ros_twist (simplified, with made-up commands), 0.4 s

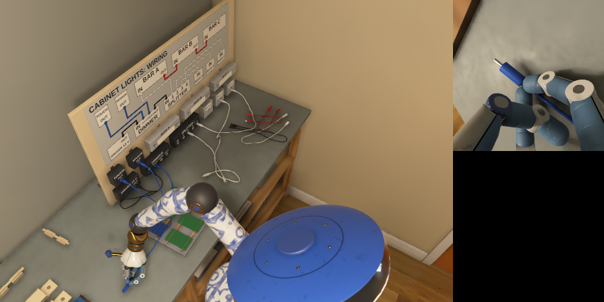R 463 245 17, -12 57 -82, 15 -80 -58, 12, tips 0 28 100, 7 -1 141, -7 -2 142. Base. Camera -129 461 1360, 37 -54 -76, -83 -56 0

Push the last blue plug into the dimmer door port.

twist: {linear: {x: 0.006, y: -0.118, z: 0.148}, angular: {x: -0.07, y: 0.03, z: -0.13}}
gripper: {position: 0.014}
thumb: {thumb_x: 0.000, thumb_y: 0.000, thumb_z: 0.000}
index: {index_x: 0.000, index_y: 0.000, index_z: 0.000}
middle: {middle_x: 0.000, middle_y: 0.000, middle_z: 0.000}
cmd_vel: {linear: {x: 0.000, y: 0.000}, angular: {z: 0.000}}
